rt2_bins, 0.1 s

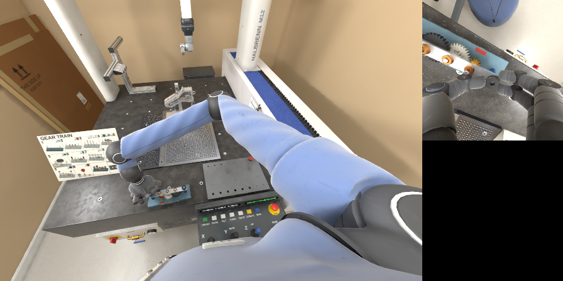R 522 206 69, 0 1 -100, -33 94 1, 22, tips 0 -25 158, 15 20 159, -15 19 160. Base. Camera 133 -24 872, 63 -19 -75, -28 -96 0

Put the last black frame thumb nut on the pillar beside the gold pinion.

0 128 128 128 128 127 162 215 128 128 128 128 128 128 128 129 128 128 128 128
